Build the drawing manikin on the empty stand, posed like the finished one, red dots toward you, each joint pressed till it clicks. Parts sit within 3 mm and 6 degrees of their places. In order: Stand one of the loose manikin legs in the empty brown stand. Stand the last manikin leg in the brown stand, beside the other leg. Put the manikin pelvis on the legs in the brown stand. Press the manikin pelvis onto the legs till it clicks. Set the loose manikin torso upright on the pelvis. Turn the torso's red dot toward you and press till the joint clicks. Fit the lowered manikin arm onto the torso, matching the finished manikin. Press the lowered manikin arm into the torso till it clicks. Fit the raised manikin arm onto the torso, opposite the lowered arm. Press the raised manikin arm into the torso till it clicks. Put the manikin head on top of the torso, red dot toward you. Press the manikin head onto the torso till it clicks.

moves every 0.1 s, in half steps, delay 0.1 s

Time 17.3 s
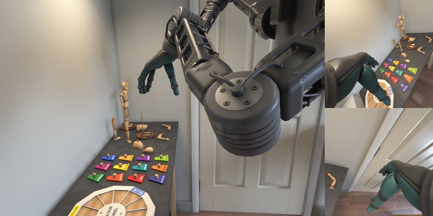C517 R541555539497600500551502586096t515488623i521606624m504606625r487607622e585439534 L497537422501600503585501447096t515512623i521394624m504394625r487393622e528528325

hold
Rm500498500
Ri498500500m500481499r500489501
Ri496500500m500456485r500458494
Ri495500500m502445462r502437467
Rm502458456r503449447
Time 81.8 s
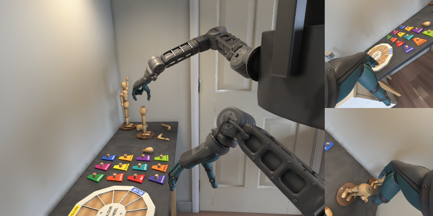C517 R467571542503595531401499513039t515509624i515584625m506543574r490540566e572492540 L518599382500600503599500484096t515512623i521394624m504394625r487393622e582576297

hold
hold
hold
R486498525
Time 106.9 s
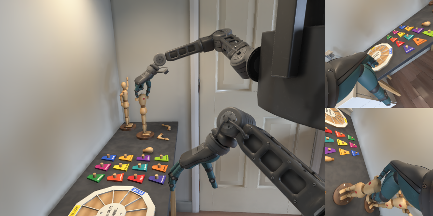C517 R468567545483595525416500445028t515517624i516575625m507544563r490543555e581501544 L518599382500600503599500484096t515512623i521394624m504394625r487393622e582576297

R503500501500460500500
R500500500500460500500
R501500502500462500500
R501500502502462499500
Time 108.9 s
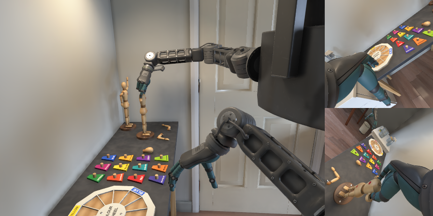C517 R468566545469595505484500401028t517516624i515575626m507545563r490543555e568516545 L518599382500600503599500484096t515512623i521394624m504394625r487393622e582576297

R500500500500496500500
R500500500502492499500
R500500500502492499500t500518497i502483496
hold
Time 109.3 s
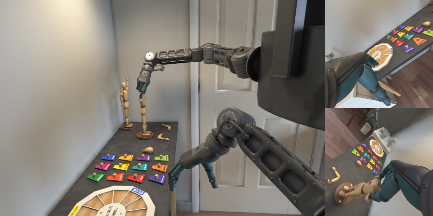C517 R468566545469595505487501401028t517516624i515575626m507545563r490543555e567517545 L518599382500600503599500484096t515512623i521394624m504394625r487393622e582576297

hold
hold
R498502501499502498500
R498504501
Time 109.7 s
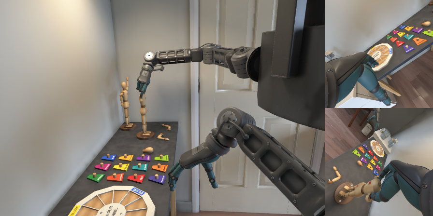C517 R468566545470595504487501401028t516516624i515574625m507545563r490543555e566517545 L518599382500600503599500484096t515512623i521394624m504394625r487393622e582576297

R500512500499502498500
R503522497502502499500
R503528497502504499500
R505534496
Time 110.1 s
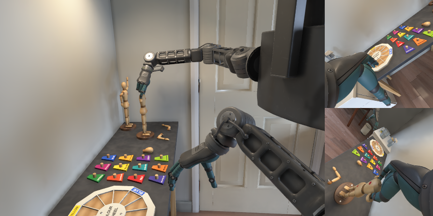C517 R468567545470595505485500401028t515516624i514575625m507545563r490543555e567516545 L517599382500600503599501484096t515512623i521394624m504394625r487393622e582576297

hold
R503532497
R501522497
R500512500503498497500
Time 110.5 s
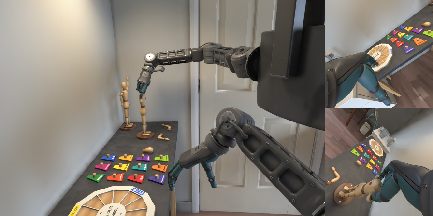C517 R468567545469595504485500401029t514516624i514574624m507545563r490543555e568516545 L517599382500600503599501484096t515512623i521394624m504394625r487393622e582576297

R500510500
hold
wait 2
R500502500t501515498i502485498
R500496500t501514498i502487498
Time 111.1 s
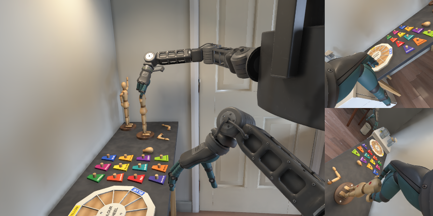C517 R468567545470595505486500401029t515516624i514575625m507545563r490543555e567516545 L517599382500600503599501484096t515512623i521394624m504394625r487393622e582576297

R500494500t500512498i502488498
Rt500511499i502489499
hold
Rt500510499i501490499
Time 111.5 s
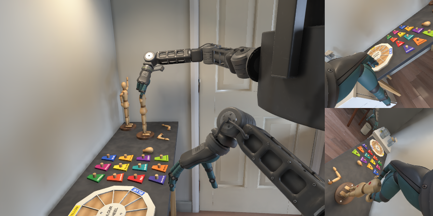C517 R468567545470595505486501401029t515516624i515575626m507545563r490543555e567517545 L518599382500600503599500484096t515512623i521394624m504394625r487393622e582576297

hold
R500498500t500509499
Rt500507499i501493499
Rt500502500i500498500
Rt500499500i500501500
Rt500497500i500503500
Rt500495500i500505500
Rt500493500i500508500m500499505r500498504
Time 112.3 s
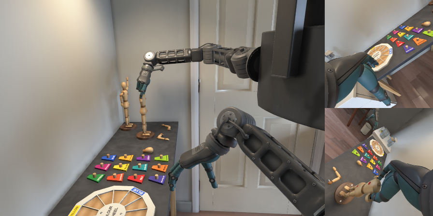C517 R468566545470595505486501401032t515514625i515577626m507545563r490543555e567516545 L518599382500600503599500484096t515512623i521394624m504394625r487393622e582576297

Rt500497500i500505500m500498507r500497506
Rm500498507r500498508
Rm500500506
Rm500500505r500500504
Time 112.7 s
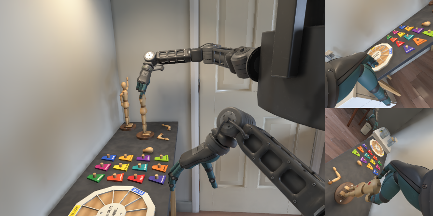C517 R468566545470595505486501401038t515510625i515583626m507543570r490540562e567516545 L518599382500600503599500484096t515512623i521394624m504394625r487393622e582576297

hold
Rr500500502
hold
R502496499t500499500i500501500
R508476499
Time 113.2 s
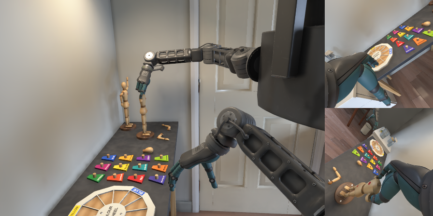C517 R468566545470595505486501401038t515510625i515583626m507543574r490541566e567516545 L518599382500600503599500484096t515512623i521394624m504394625r487393622e582576297

R514456497500502500500
R516452496500516500500
R516462492498530501500
R519474488498538501500
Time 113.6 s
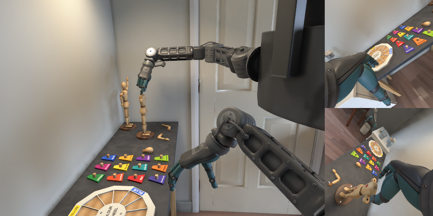C517 R471559544471595507479501402039t515509625i515584626m507543574r490541566e573513545 L517599382500600503599500484096t515512623i521394624m504394625r487393622e582576297

R521484488498540501500
R522494485499540503500
R524502484499540503500
R524514484498540501500
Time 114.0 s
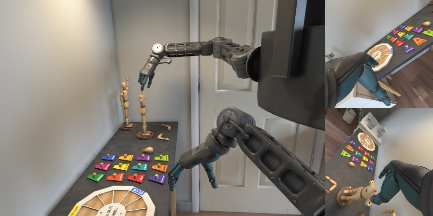C517 R476556542473595515452500412039t515509625i515584626m507543574r490541566e585507545 L518599382500600503599500484096t515512623i521394624m504394625r487393622e582576297

R522524485498540501500
R520530484499540503500
R520536486499540503500
R518544487498540501500
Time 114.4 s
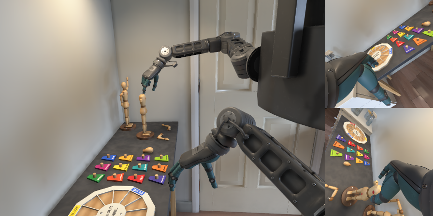C517 R480561539478595521429499430039t515509625i515584626m507543574r490541566e593500543 L518599382500600503599500484096t515512623i521394624m504394625r487393622e582576297

R517548487498540501500
R515552488498540501500
R514552491498538501500
R510544492498530501500
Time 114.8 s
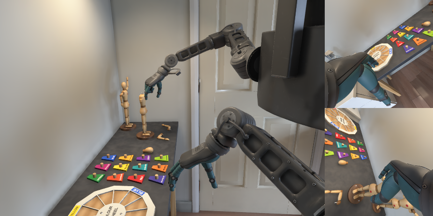C517 R484571537485595526412499453039t515509625i515584626m507543574r490541566e591487538 L518599382500600503599500484096t515512623i521394624m504394625r487393622e582576297

R507534495498524501500e449436468
R506528493498520501500e454454475
R506530493498518501500e474486493
R506538493498524501500e505540524
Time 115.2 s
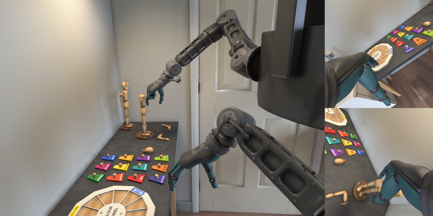C517 R485578536489595528405498469039t515509625i515584626m507543574r490541566e583478533 L517599382500600503599500484096t515512623i521394624m504394625r487393622e582576297

R505546496500532500500e521578543
R502554495501538502500e513590544
R502558495501540502500e498582535
R502562495501540502500
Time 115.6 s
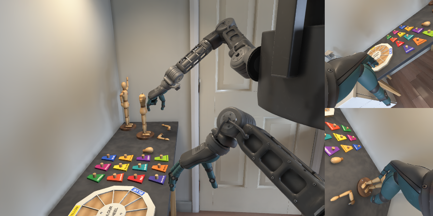C517 R486588535495595530400498491039t515509625i515584626m507543574r490541566e585494541 L518599382500600503599500484096t515512623i521394624m504394625r487393622e582576297

R503564497501540502500
R502566499501540502500
R502566499500542500500
R502566499498542501500
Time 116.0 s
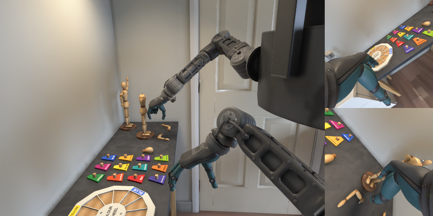C517 R487602535503595530402497520039t515509625i515584626m507543574r490541566e577506545 L518599382500600503599500484096t515512623i521394624m504394625r487393622e582576297

R502566499499540503500
R503564503501532502500
R504560505500518500500
R504542505
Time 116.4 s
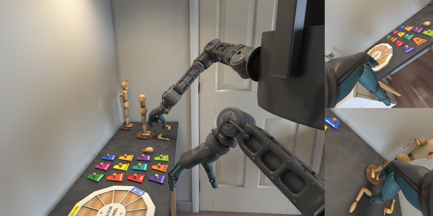C517 R488615535509596528410496544039t515509625i515584626m507543574r490541566e568515545 L518599382500600503599500484096t515512623i521394624m504394625r487393622e582576297

R503520503
R500504500500500500500
hold
Rt500501500
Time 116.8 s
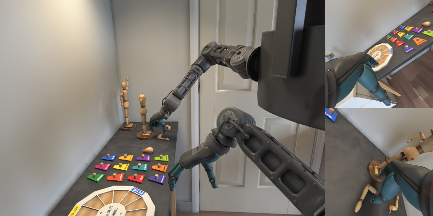C517 R488619536510596528411496545039t515509625i515584626m507543574r490541566e567516545 L518599382500600503599500484096t515512623i521394624m504394625r487393622e582576297

Rt500511500i500489500
hold
Rt500511500i500489500
Rt500510500i500493500
Rt500504500
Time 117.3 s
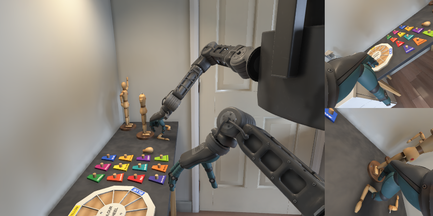C517 R488619536510596528411496545022t515521625i515573626m507543574r490541566e567516545 L518599382500600503599500484096t515512623i521394624m504394625r487393622e582576297

Rt500502499i500492498m500500499r500500499
Rt500502500i500497500m499500500r500499500
Rt500504499i500495499
Rt501508499i501493499m500500498r500500498
